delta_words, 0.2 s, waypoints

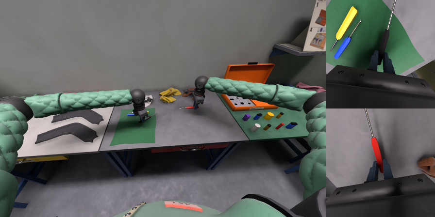R 244 574 605, 0 100 0, -8 0 100, 15. L -145 590 487, 0 100 0, 58 0 -82, 15. Base. Head -5 44. Camera 1441, 0 70 71, 100 0 0

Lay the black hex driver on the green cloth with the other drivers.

R right 0 close 15 L left 40 up 1 away 16 cw 9 close 15 B500500500
